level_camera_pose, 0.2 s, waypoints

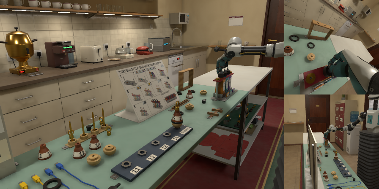R 517 290 1388, -1 100 2, -13 -2 99, 0, tips 28 59 114, 22 62 126, 0 58 124, -11 43 56, -22 41 51. Base. Camera 459, -1 29 96, 100 3 0
R629573597499600502487498599000t500500500i500500500m500500500r500500500l500500500 B500500500

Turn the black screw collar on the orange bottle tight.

R629573596499600501487499599000t493510493i499476490m505482490
